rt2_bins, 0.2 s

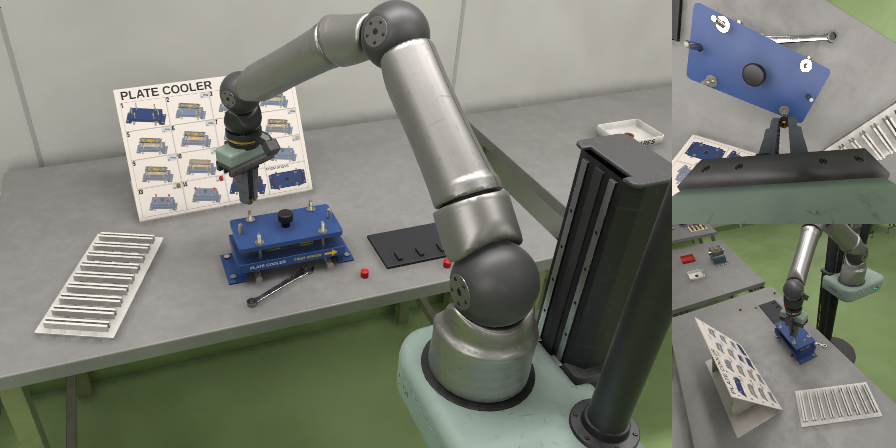R 262 -553 148, 0 0 -100, 87 48 0, 12. Camera 461 558 856, -27 -77 -57, -95 32 2

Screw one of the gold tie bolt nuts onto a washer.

0 128 128 119 128 128 132 255
